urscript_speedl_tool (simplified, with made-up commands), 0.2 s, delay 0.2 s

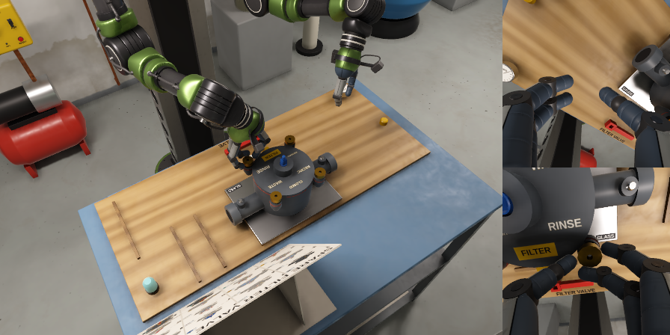R -43 751 610, -1 100 0, -88 -1 -48, 14, tips 0 -20 143, 12 25 147, -12 -3 136. L 215 715 789, 0 100 0, -46 0 -89, 30, tips 0 24 145, 12 -23 147, -12 -23 146. Base. Camera 903, -4 79 61, 100 5 0

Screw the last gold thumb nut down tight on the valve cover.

right: speedl(in_tool([-0.001, -0.001, -0.002, 0.00, 0.01, -0.01]), a=5)
right: rq_move(208)
right: set_thumb([0.000, 0.000, 0.000])
right: set_index([0.000, -0.007, 0.001])
right: set_middle([0.000, 0.027, 0.008])
left: speedl(in_tool([0.000, 0.000, 0.000, 0.00, 0.00, 0.00]), a=5)
left: rq_move(193)
left: set_thumb([0.000, 0.000, 0.000])
left: set_index([0.000, 0.000, 0.000])
left: set_middle([0.000, 0.000, 0.000])
set_base([0.000, 0.000, 0.00])
